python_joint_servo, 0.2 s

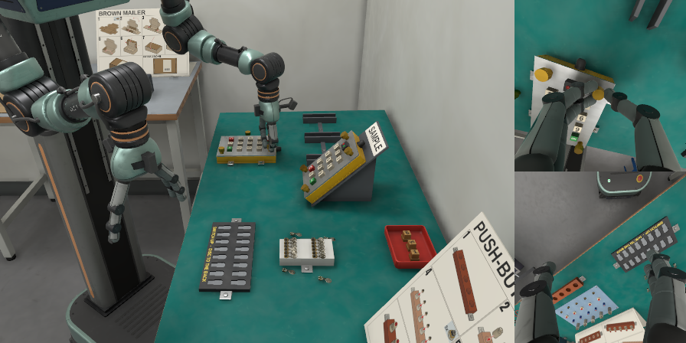R joints 14 -7 100 -7 -114 -91, 477 -203 202, 0 0 -100, 0 100 0, 126, tips 0 -75 146, 12 74 147, -12 74 147. L joints -12 19 98 18 -86 144, 354 337 51, 0 1 -100, 79 -62 0, 8, tips 0 13 145, 12 -12 146, -12 -13 146. Torso joints 889. Base. Camera 1031 -570 679, -53 66 -54, 79 61 -4
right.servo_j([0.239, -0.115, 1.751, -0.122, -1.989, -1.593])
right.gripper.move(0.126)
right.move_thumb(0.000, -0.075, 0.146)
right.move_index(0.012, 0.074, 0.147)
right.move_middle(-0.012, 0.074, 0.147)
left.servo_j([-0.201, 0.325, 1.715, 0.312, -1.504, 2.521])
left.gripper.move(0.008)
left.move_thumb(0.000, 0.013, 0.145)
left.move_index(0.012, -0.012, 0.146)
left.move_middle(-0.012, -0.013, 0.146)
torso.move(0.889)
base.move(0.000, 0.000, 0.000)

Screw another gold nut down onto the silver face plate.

right.servo_j([0.238, -0.115, 1.753, -0.122, -1.990, -1.593])
left.servo_j([-0.205, 0.324, 1.722, 0.313, -1.505, 2.016])
left.gripper.move(0.000)
left.move_thumb(0.000, 0.005, 0.142)
left.move_index(0.012, -0.006, 0.144)
left.move_middle(-0.012, -0.006, 0.144)
